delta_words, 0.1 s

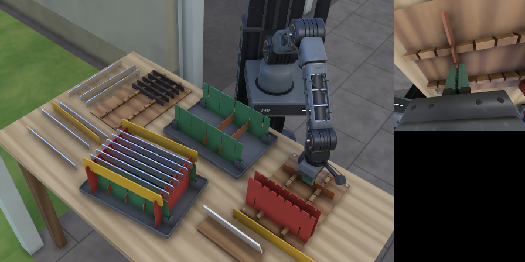R 372 1110 878, -1 100 1, -65 0 -76, 3. Base. Camera 1952, 0 71 70, 100 0 0

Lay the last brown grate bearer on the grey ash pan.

R up 17 tipaway 0 close 3 B500500500
